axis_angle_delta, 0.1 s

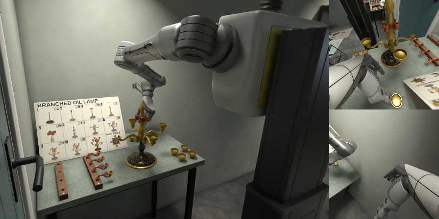R 584 -207 488, 0 -6 -100, 96 28 -2, 104, tips 9 -10 133, 25 112 135, 7 113 135, -11 113 131. L 631 188 142, 18 40 -90, 94 19 27, 39, tips 12 -13 134, 16 -89 135, 6 -47 80, -11 -43 71. Base. Camera -396 589 543, 84 -46 -28, -46 -88 5

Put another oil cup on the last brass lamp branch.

right position: 0.1 0.0 0.0; rotation: 0.94 0.33 0.13 0.1; thumb: 0.0 0.0 0.0; index: 0.0 0.0 0.0; ring: 0.0 0.0 0.0
left position: 1.2 -0.2 -2.9; rotation: -0.03 0.21 -0.98 26.1; gripper: 3.9; thumb: 0.0 0.0 0.0; index: 0.0 0.0 0.0; middle: 0.0 0.0 0.0; ring: 0.0 0.0 0.0
base: 0.0 0.0 0.0
